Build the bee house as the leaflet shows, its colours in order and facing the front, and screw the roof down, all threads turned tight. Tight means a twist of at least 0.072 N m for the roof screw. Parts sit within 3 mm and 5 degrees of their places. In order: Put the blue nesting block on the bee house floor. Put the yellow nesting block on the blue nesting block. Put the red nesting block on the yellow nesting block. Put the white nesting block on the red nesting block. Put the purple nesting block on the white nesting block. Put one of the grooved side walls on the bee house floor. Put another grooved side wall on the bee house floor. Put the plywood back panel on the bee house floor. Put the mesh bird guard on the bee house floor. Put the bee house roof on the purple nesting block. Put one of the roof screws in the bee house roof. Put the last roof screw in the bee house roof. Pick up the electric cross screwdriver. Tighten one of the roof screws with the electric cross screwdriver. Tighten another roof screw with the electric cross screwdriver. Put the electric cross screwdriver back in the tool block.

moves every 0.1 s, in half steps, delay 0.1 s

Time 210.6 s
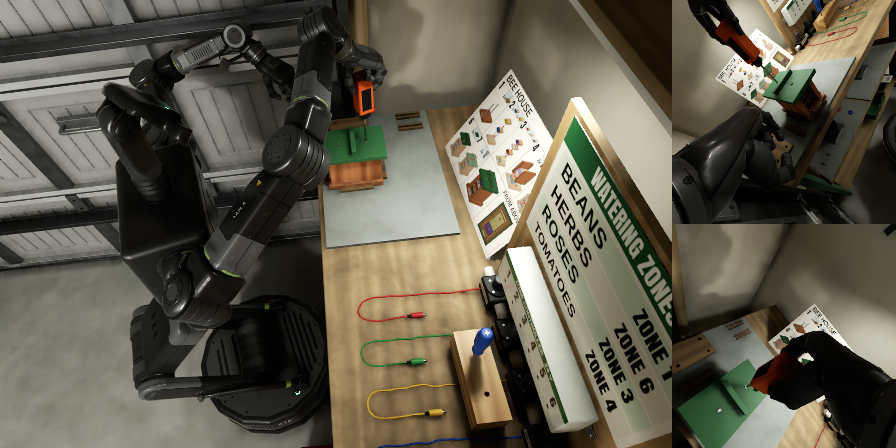C554 R504666475499600501588501548036t519519624i524570625m506570625r490543556l478542551e473636386 L445703512511599494413512547010t518471606i518436608m506457574r490460566l479461559e348682519

R500496497502468501500
R500496497502468501500t503534489
R500496497501476498500
R500496497501488498500t500534489m500487495
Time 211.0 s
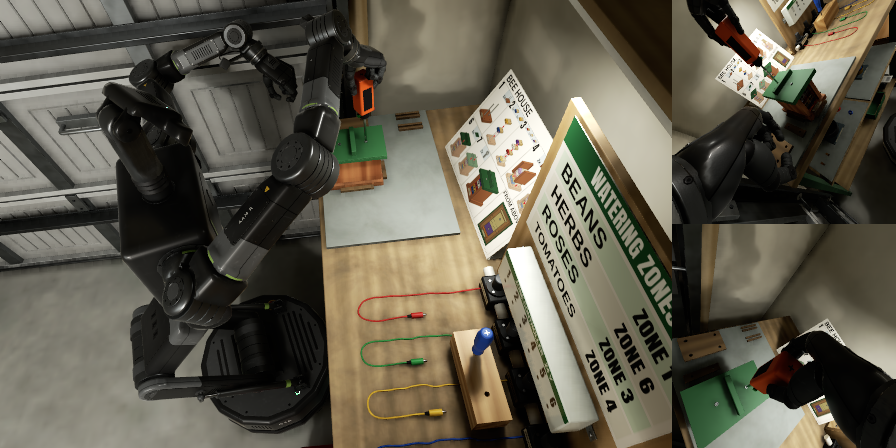C554 R504666475498600500575501566036t521519624i523571625m505569625r490543556l478542551e477637382 L445703512511599494413512547010t518471606i518436608m506457574r490460566l479461559e348682519

hold
hold
Rt499533489
R500492497
